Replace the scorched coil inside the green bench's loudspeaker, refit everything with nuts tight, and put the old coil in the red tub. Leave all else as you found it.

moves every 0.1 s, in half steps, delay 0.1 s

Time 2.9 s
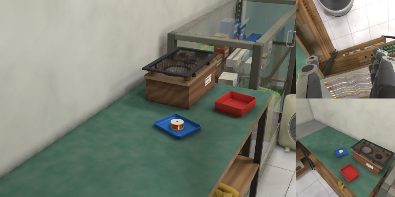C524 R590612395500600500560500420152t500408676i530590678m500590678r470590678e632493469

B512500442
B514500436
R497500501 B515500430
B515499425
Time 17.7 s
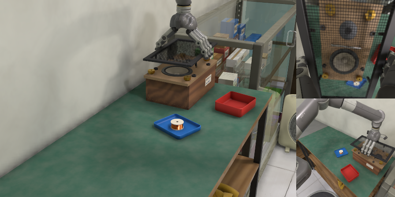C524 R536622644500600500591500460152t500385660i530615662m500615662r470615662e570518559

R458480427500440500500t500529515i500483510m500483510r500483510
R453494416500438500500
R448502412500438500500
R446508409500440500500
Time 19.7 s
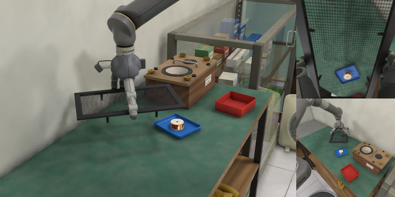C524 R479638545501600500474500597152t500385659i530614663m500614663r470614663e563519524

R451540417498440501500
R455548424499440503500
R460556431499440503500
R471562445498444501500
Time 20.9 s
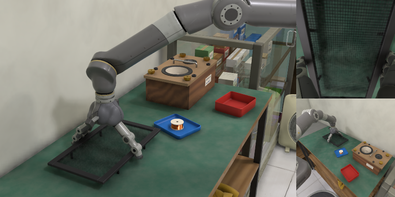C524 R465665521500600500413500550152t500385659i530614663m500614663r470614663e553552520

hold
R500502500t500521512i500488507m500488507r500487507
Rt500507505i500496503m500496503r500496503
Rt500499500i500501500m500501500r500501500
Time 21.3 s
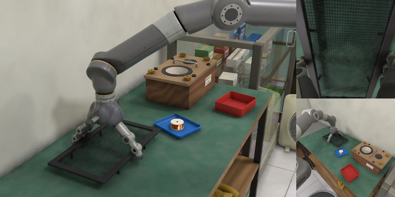C524 R465665521500600500413500550152t500384659i530614663m500614663r470614663e553552520

Rt500500499i500502499m500502499r500502499
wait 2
Rt500501501
R503496501
R503482501i500499501m500499501r500499501
R500464500
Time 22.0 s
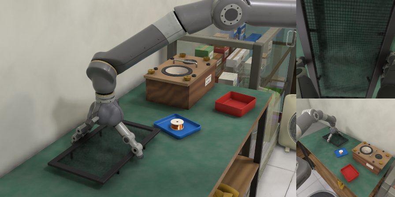C524 R465665521500600500413500550152t500383657i530617661m500617661r470617661e553552520

R500454500i500501500m500501500r500501500
R500458500t500498499i500502499m500501499r500502499
R500464500i500502498m500502498
R500472500t500498499r500501499
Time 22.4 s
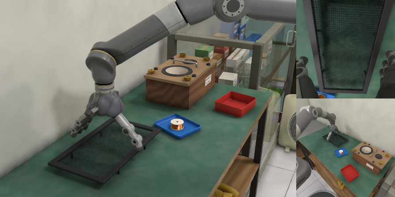C524 R465657521500600500413500550152t500383658i530617661m500617662r470617661e554546520

R500484500t500499499
Rt500499499
hold
hold
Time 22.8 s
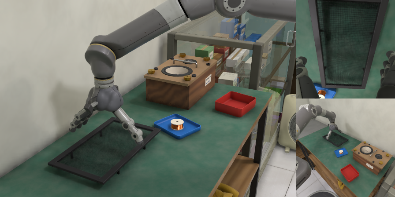C524 R465653521500600500413501550152t500381656i530618660m500618660r470618660e555543520

hold
Rt500503503i500497503m500497503r500496503
Rt500511510i500488509m500488509r500488509
Rt500521517i500479515m500478515r500478515
Rt500524517i500477514m500477514r500477514
Ri500482510m500482510r500482510
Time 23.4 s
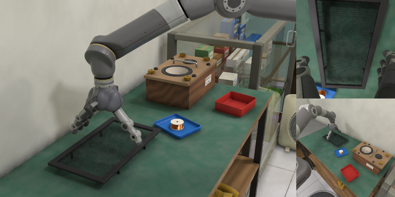C524 R465653521500600500413501550152t500388664i530608668m500608668r470608668e555543520

hold
Rr500496502
hold
R504496503500504500500t500505501i500495501m500494501r500495501
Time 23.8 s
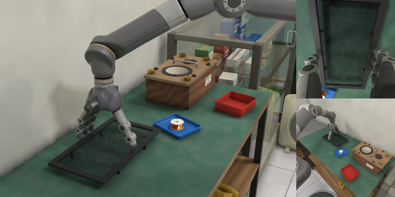C524 R465653521500600500413501550152t500406675i530591678m500591677r470591678e555543520

R517478518500526500500t500512500i500487500m500487500r500487500
R532458537501552502500t500512500m500488500
R548452556501568502500t500510499i500490499m500489499r500490499
R559456568502574499500t500508500i500489500m500489500r500489500
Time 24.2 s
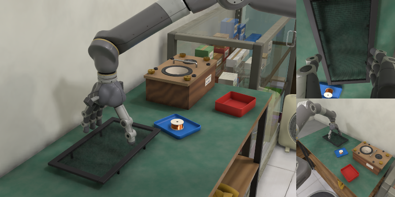C524 R468649525500600500425500566139t500417677i530579678m500579678r470579679e557535520

R560462574501574497500t500507500i500488500m500488500r500488500
R561466576500572500500t500506500i500488500m500488500r500488500
R563468575502572499500t500507499i500488500m500488500r500489500
R565468574501572497500t500508499i500488500m500488500r500488500
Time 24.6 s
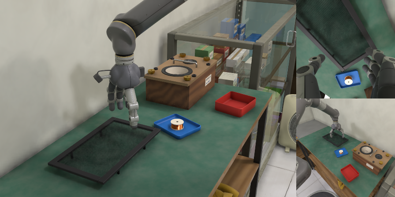C524 R481640540499600500472500596118t500425677i530566678m500566678r470566678e564518521

R563472575501570497500t500509499i500488500m500488500r500488500
R564472577502568499500t500509500i500488500m500488500r500488500
R563472575502570499500t500510500i500488500m500488500r500488500
R562472573502570499500t500511500i500488500m500488500r500488500
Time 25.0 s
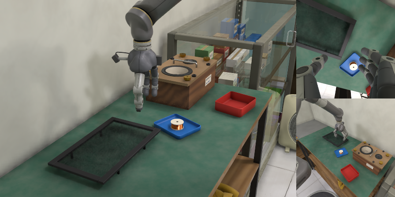C524 R496633557500600501526499596095t500434676i530552678m500552678r470553678e570508523

R563472575501568497500t500511500i500488500m500488500r500488500
R563472575501568497500t500511500i500488500m500488500r500488500
R564472577501570497500t500511500i500488500m500488500r500488500
R563474575501572497500t500512500i500489500m500490500r500489500
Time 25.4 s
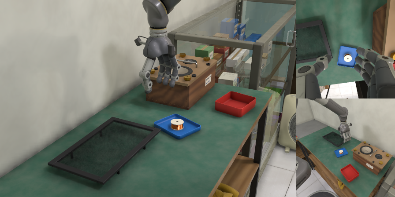C524 R510627573501600501572499569069t500445676i530539678m500538678r470539678e574502524

R563478575501574497500t500512500i500495500m500495500r500495500
R564480577501576497500t500512500i500496500m500496500r500496500
R565484578501580497500t500512500
R563492575501582497500t500512500r500498500
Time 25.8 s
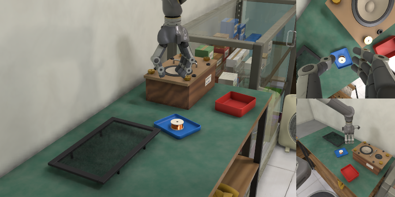C524 R524622590502600500598498519048t500458676i530529678m500529678r470530678e576500527

R553504565502578499500t500508498i500495499m500495499r500495499
R544514551502570499500t500503500i500499500m500499500r500499500
R527522533499554498500t500505498i500497499m500498499r500497499
R513524516499534498500t500514496i500494498m500494498r500493498
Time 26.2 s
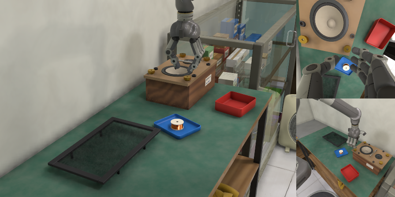C524 R536622605503600499592497460033t500469675i530526678m500525678r470526678e574503530

R504516507502516499500t500502500i500501500m500501500r500499500
Rt500498502i500503501m500503501r500503501
hold
hold
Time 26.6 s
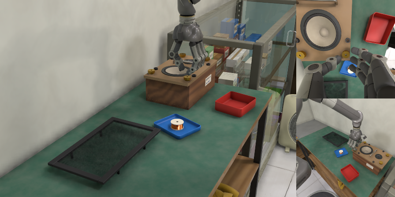C524 R538626607503600498584496446028t500474674i530525677m500525677r470524677e571506531

hold
hold
hold
R499520498498514501500
R501540497498526501500
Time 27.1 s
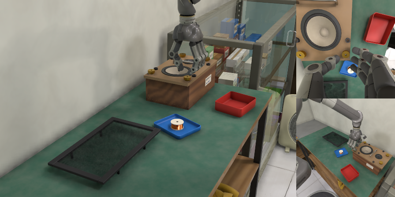C524 R538626607503600498583497445033t500471676i530527678m500527678r470527678e571506531

R502540499500518500500
R500526500
R503514501500502500500
R501504502
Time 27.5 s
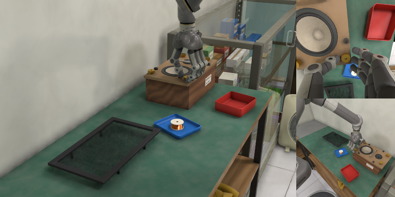C524 R538633606503600497577496436033t500471676i530527678m500527678r470527678e568511531

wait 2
Rt500505500i500495500m500495500r500495500
hold
Rt500506500i500495500r500495500
Rt500505500i500495500m500501500r500495500
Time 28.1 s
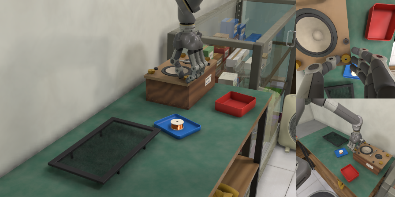C524 R538634607503600497576496436028t500473676i530524678m500525678r470524678e568511531

Rt500507498i500497499m500496499r500497499
Rt500515494i500494497m500491497r500494497
Rt500517492i500493497m500488496r500493497
Rt500514494i500496498m500490497r500496498
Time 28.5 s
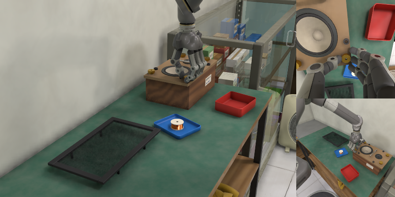C524 R538634607503600497576496436025t500477676i530519677m500525678r470519677e568511531

R502500499500488500500t500515494i500497499m500488496r500497499
R503498496500464500500t500516493i500498499m500487496r500498499
R503498496500450500500t500517493i500497500m500486496r500497500
R501498497500446500500t500518492i500496499m500484495r500496499
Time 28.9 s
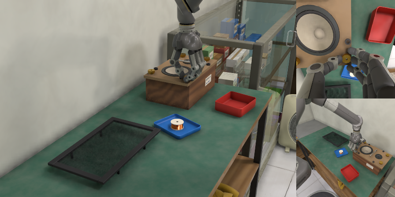C524 R537634607503600498584496445023t500478675i530514675m500525678r470514675e568511532

R503498496500432500500t500518493
R503498496500412500500t500518493
R504498498500398500500m500483495
R504498498500394500500i500499500r500499500
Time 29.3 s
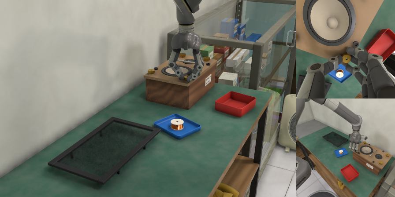C524 R537634606504600500600496495023t500479675i530511674m500525678r470511674e572506536

R504498498500392500500
R504500500498392501500t500516494i500500501
R504500500498392501500t500515495i500501501m500483495r500501501
R504498500500392500500t500513495
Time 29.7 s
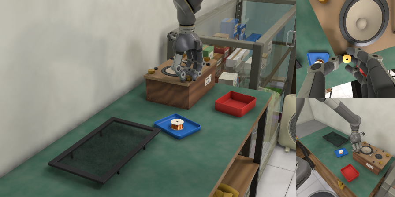C524 R537634606503600502573496569022t500480675i530510674m500526678r470510674e578500543

R503500501500394500500t500512496i500502501m500485496r500502501
R504500503498394501500t500511496m500487497r500502501
R502500504498394501500t500509497i500503501m500488497r500503501
R501500502498392501500t500508497i500503501m500489497r500503501
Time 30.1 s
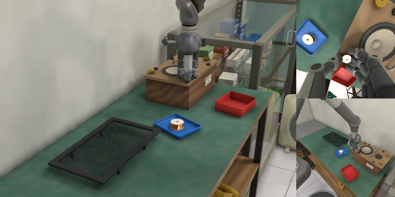C524 R538634605501600504500496600023t500479675i530512675m500526679r470512675e585495551

R499500503498392501500t500507498
R499500503500394500500i500502501m500488497r500502501
R498500501500394500500
R498500501498392501500t500508497i500501500
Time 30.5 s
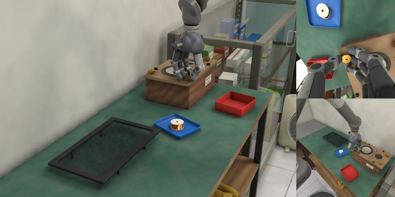C524 R539633606498600503428496569024t500478676i530514676m500525678r470514676e592493559

R498502501498392501500m500489497
R498502501500394500500t500507497i500501500m500490497r500501500
R497500499500394500500
R497502499499394498500t500508497m500489497
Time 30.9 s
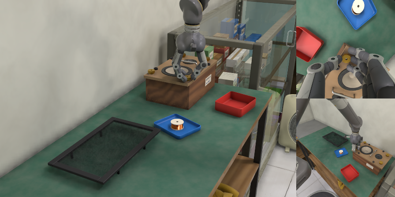C524 R539633607496600500400496495024t500478676i530515676m500525679r470515677e598493568

R497502499499394498500t500511497i500499500m500489497r500499500
R497502499498394501500t500513495i500498499m500488496r500498499
R499500498498418501500m500487496r500497499
R499500498500462500500m500488496r500498499
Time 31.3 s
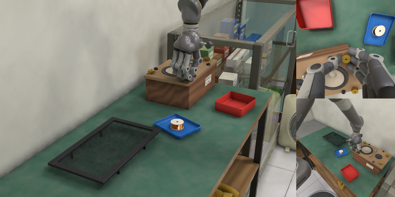C524 R538633607498600498435497424023t500478676i530515676m500524678r470515677e603495577

Rt500512496i500499500m500487496
R500500496500500500500
hold
Rt500506498m500493498
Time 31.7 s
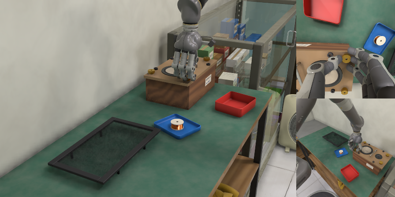C524 R538633607498600497449497414023t500478676i530514676m500524678r470513676e604495578

Rt500500499m500499500
Rt500499500i500502500m500502500r500502500
Rt500498500i500504500m500503500r500503500
Rt500497500i500505500m500504500r500505500
Rt500495500i500508501m500504500r500509501
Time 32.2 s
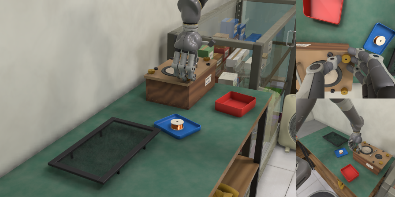C524 R538633607498600497449497414027t500476676i530515676m500526679r470514676e604495578

Rt500495500i500509502m500501500r500509502
Rm500499500r500508502
Rt500499500i500505501
Rr500503501
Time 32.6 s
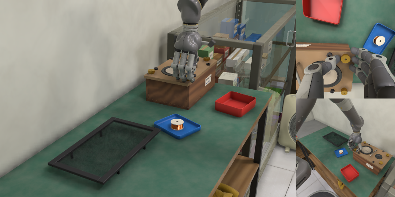C524 R538634607498600497449496414035t500471676i530524677m500529679r470524677e604495578

hold
R500498500
R500494500500508500500i500501500r500501500
R500488500500522500500
R502488499500548500500
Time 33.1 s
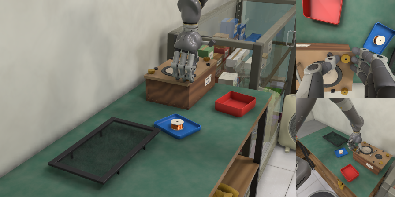C524 R538633607498600497446496416034t500471676i530526678m500528679r470526678e604495578

R502494499500578500500
R501500497500594500500
R499500498500600500500
R499498498500602500500
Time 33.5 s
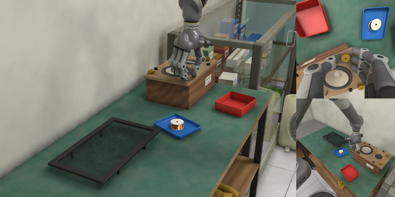C524 R539632606497600499411496454034t500471676i530527678m500528679r470527678e601493573

R502498499500602500500
R501500497500600500500
R499500498500600500500
R499500498500600500500
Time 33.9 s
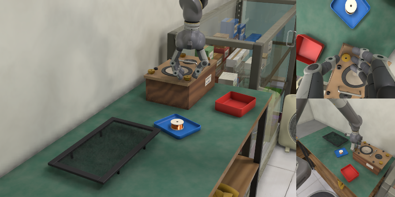C524 R539631606496600501405496529034t500471676i530527678m500528679r470527678e597491565

R499500498500600500500
R499500498500602500500
R499500498500602500500
R499500498500600500500
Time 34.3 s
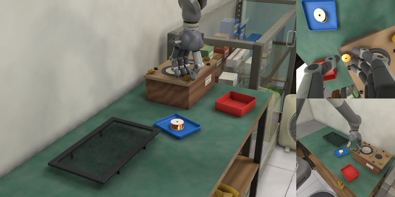C524 R538631606498600503453496588034t500471676i530527678m500528679r470527678e591492556

R498500501500600500500
R498500501499600498500
R497502499499600498500
R497500499502600499500
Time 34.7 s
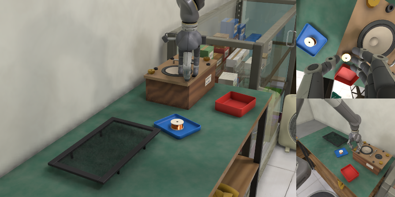C524 R538631606501600503527497596034t500471676i530527678m500528679r470527678e584495549

R498500501502602499500
R499500503500600500500
R499500503500600500500
R499500503500602500500
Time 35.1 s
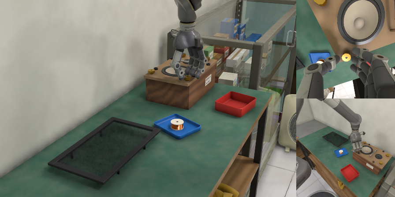C524 R538631606503600501587497550034t500471676i530527678m500528679r470527678e578500541

R500500500502600499500
R501502502502600499500
R501500502500600500500
R501504502500586500500
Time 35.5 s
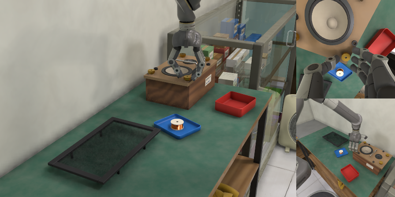C524 R538631606503600499597496475034t500471676i530527678m500528679r470527678e572506534

R501512502500560500500
R500514500500532500500
R501506502500512500500
hold
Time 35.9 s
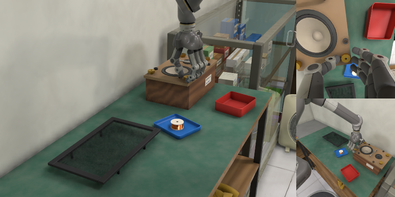C524 R538633606503600498574496433034t500471676i530527678m500528679r470527678e568511531

hold
hold
Rt500505500i500492500m500494499r500495500
R500500500i500491500
Rt500505500i500496500m500494500r500495500
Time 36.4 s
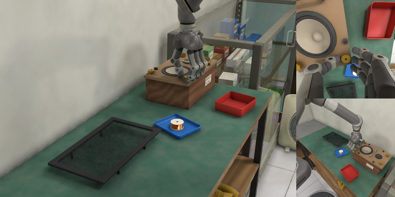C524 R538633607503600498573496432032t500471676i530526678m500527678r470526678e568512531

Rt500505500i500496500m500499500r500495500
Rt500505500m500501500r500495500
Rt500502499i500499500m500498499r500499500
Rt500505498i500498499m500494498r500499499
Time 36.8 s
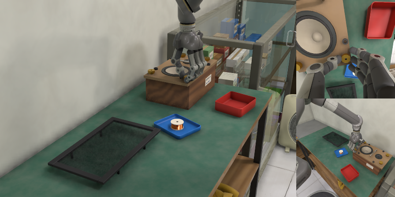C524 R538633607503600498573496432025t500476676i530519678m500525679r470520678e568511531

Rt500509496i500497498m500492497r500498498
R502500499500476500500i500496499m500492498
R501500497500434500500t500510496m500492498r500497499
R501500497500404500500t500509497
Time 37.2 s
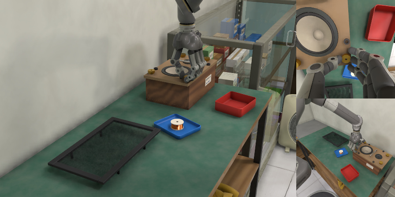C524 R538634607503600498582496443023t500478675i530516677m500524678r470517676e568511532

R501500497500394500500
R501498497500392500500m500491498
R501498497500394500500
R501500497500394500500i500499500
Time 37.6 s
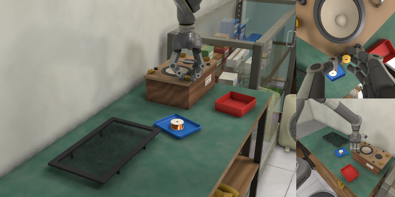C524 R538633606504600501598496520023t500478675i530515677m500524678r470516676e573504537

R502500499500394500500
R502500499498394501500
R502498499498394501500
R502498499500394500500
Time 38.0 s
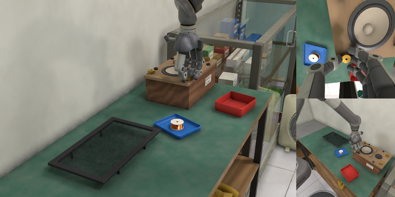C524 R538633606502600503553496585023t500478675i530514677m500525678r470516676e580499545

R502500499500394500500
R503500501498394501500
R501500502498394501500
R501500502500394500500
